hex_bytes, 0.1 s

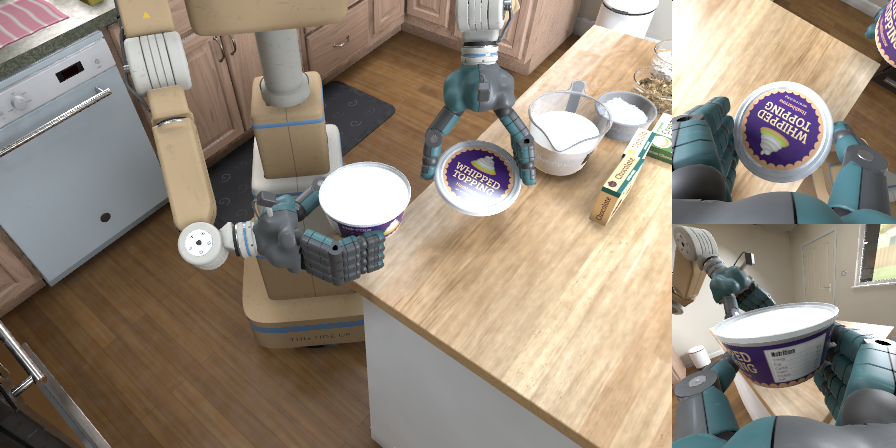R -7 675 587, 99 0 16, 16 15 -98, 105, tips 0 -69 180, 43 62 184, 14 62 184, -14 62 184, -43 62 184. L 204 676 705, 0 89 -46, -99 5 11, 144, tips 0 84 182, 43 -86 184, 14 -86 184, -14 -86 184, -43 -86 184. Camera 1710, -6 76 65, 100 7 0

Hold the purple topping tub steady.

8008007FF8008008006C880080080080080080080080080080080080080080080077B7D28C481C7E77D22BF800800800800800800800800800800800800800800800
